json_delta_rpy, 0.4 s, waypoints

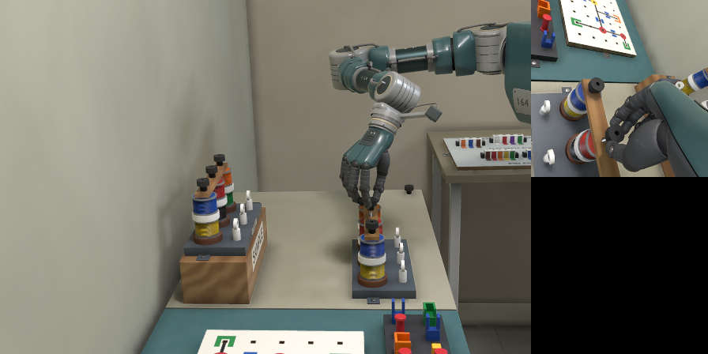R 511 -10 159, 1 -1 -100, 95 31 1, 16, tips 14 31 124, 21 63 126, 4 61 124, -12 56 121, -28 58 109. Base. Camera 1220 1091 620, -38 -87 -30, -91 42 -6

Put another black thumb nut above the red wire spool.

{"arm": {"position": {"x": -0.3, "y": -2.8, "z": -2.5}, "rotation": {"roll": 4.3, "pitch": -0.6, "yaw": 0.0}, "grip": 0.02, "thumb": {"thumb_x": 2.2, "thumb_y": 12.1, "thumb_z": -3.5}, "index": {"index_x": -0.5, "index_y": -10.1, "index_z": -3.5}, "middle": {"middle_x": 0.2, "middle_y": -1.7, "middle_z": -0.4}, "ring": {"ring_x": 0.0, "ring_y": 0.1, "ring_z": 0.0}}, "base": {"forward": 0.0, "left": -0.1, "turn_left": 0.0}}
